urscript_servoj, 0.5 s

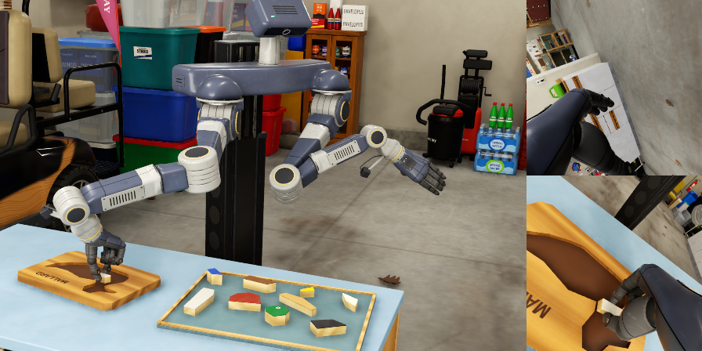R joints 48 77 96 52 -105 -108 144, 153 -603 43, -1 0 -100, -40 92 0, 3, tips 15 34 124, 16 59 125, 6 45 63, -10 43 56, -22 42 51. L joints -70 49 100 139 -48 -60 -92, 307 409 166, -18 84 -50, -96 -3 29, 96, tips 15 12 123, 21 -106 124, 4 -106 125, -13 -107 122, -28 -104 102. Torso joints 507. Base. Camera 1587 -1288 706, -75 61 -25, 63 78 3
servoj([0.8428, 1.3483, 1.6705, 0.9054, -1.8309, -1.8837, 2.5098]) # right
rq_move(246) # right
set_thumb([0.015, 0.034, 0.124]) # right
set_index([0.016, 0.059, 0.125]) # right
set_middle([0.006, 0.045, 0.063]) # right
set_ring([-0.010, 0.043, 0.056]) # right
set_little([-0.022, 0.042, 0.051]) # right
servoj([-1.2180, 0.8506, 1.7494, 2.4260, -0.8332, -1.0449, -1.6090]) # left
rq_move(0) # left
set_thumb([0.015, 0.012, 0.123]) # left
set_index([0.021, -0.106, 0.124]) # left
set_middle([0.004, -0.106, 0.125]) # left
set_ring([-0.013, -0.107, 0.122]) # left
set_little([-0.028, -0.104, 0.102]) # left
set_torso([0.507])
set_base([0.000, 0.000, 0.0000])

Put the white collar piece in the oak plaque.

servoj([0.8449, 1.3445, 1.6768, 0.9105, -1.8175, -1.8872, 2.5365]) # right
rq_move(254) # right
set_thumb([0.018, 0.045, 0.121]) # right
set_index([0.017, 0.047, 0.121]) # right
set_ring([-0.010, 0.043, 0.055]) # right
set_little([-0.021, 0.041, 0.051]) # right
set_base([0.000, 0.000, 0.0002])
